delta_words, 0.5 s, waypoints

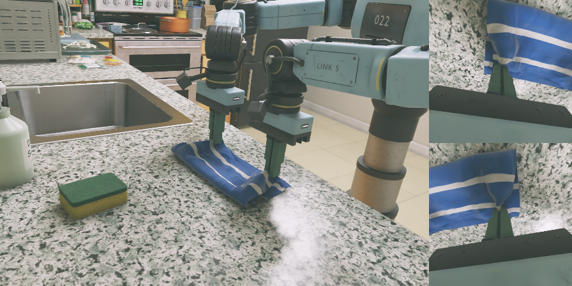R 26 303 748, 0 100 0, -60 0 80, 3. L 135 304 610, 0 100 -1, -60 1 80, 3. Camera 1255, 3 39 92, 100 -8 0

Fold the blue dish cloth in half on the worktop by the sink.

R right 14 down 23 away 11 tipaway 0 open 3 L right 16 down 22 away 15 tipaway 0 open 3
